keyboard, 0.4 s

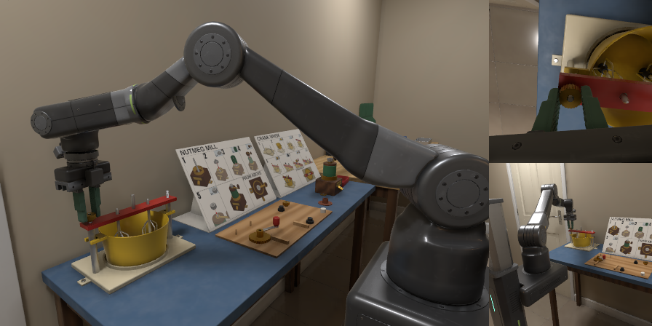R -371 268 667, 0 100 0, 43 0 90, 25. Base. Camera 434, 0 21 98, 100 0 0

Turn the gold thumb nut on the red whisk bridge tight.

> e8 x25
